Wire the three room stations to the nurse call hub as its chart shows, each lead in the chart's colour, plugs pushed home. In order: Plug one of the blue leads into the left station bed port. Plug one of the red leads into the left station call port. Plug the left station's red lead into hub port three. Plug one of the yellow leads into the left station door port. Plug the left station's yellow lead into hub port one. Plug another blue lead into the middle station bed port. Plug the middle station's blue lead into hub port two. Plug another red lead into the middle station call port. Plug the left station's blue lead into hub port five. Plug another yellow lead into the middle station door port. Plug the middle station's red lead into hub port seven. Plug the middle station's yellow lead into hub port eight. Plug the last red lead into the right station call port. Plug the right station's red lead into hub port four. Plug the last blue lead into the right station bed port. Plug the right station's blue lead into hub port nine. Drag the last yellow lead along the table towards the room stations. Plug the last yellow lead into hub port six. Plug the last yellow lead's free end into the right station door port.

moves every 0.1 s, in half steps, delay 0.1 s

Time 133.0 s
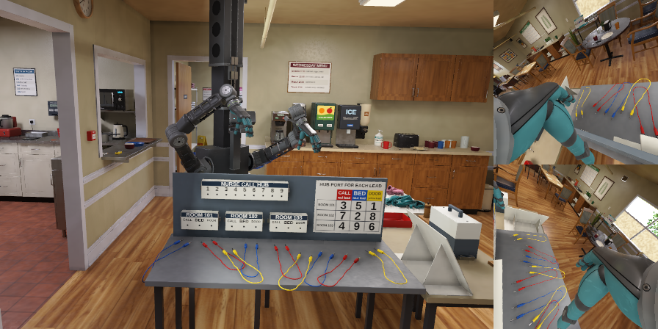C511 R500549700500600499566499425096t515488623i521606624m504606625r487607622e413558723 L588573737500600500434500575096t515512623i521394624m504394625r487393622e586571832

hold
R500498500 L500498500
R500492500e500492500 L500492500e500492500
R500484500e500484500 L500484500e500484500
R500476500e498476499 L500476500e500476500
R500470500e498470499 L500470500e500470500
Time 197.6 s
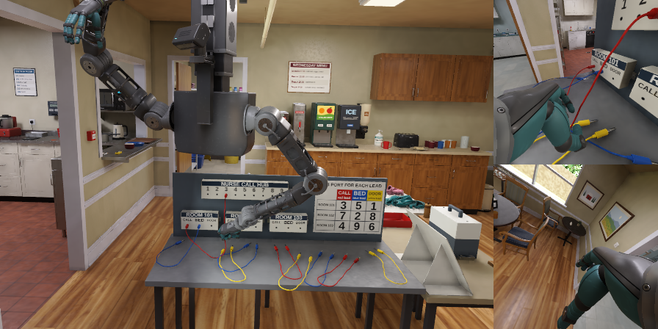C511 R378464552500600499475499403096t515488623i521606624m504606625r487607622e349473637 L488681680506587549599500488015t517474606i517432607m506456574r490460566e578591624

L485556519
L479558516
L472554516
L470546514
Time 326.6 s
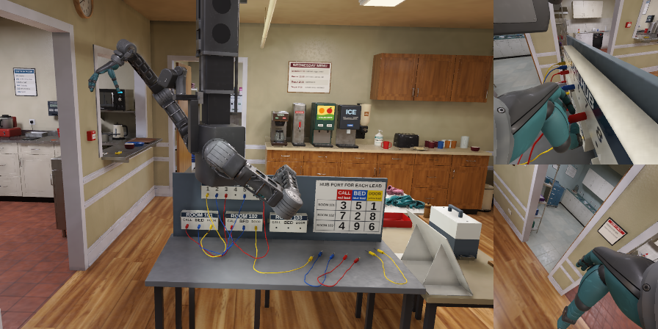C511 R337500689499600500407499464096t515488623i521606624m504606625r487607622e390509763 L530639721499587550600500502009t515470606i517435608m506457567r490457559e548611607

L501494496t501501500m500500505r500501504
L501486493t501501500r500502504
L500476487t501503500i500497499m500499502
L503466471r500501502
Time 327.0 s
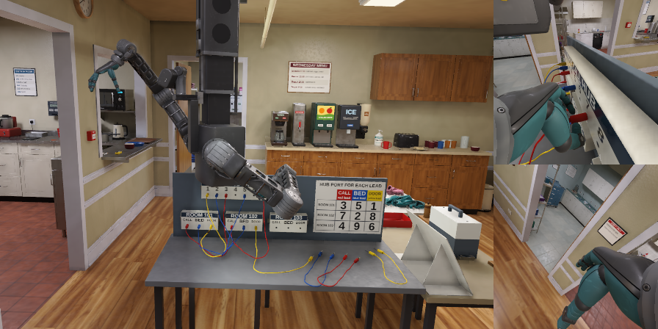C511 R337500689499600500407499464096t515488623i521606624m504606625r487607622e390509763 L530638720499587550600500503010t517471606i517434608m506457573r490459564e548611607

L510462454499502502500i500498500
L525474432499506502500
L541494415500510500500
L554522412500514500500
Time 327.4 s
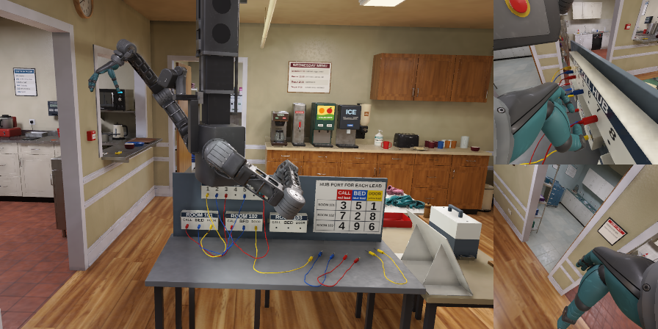C511 R337500689499600500407499464096t515488623i521606624m504606625r487607622e390509763 L532631711500587550600500501015t517474606i517432608m506456574r490460566e549608598

L559542422500516500500
L561560436499516502500
L561570444500518500500
L562576450500518500500
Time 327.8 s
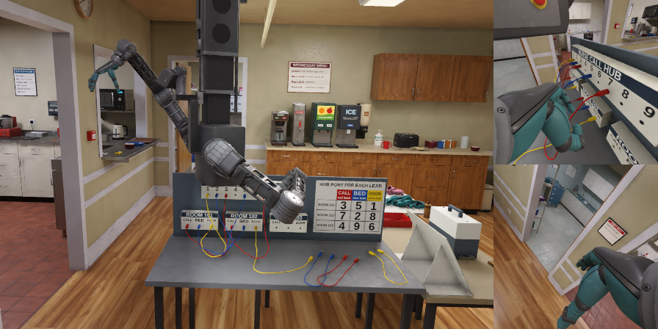C511 R337500689499600500407499464096t515488623i521606624m504606625r487607622e390509763 L544638695505587549599500490015t517474606i517432608m506456574r490460566e544607581

L561578451500516500500
L561578454500516500500
L561578454500518500500
L561578454498518499500
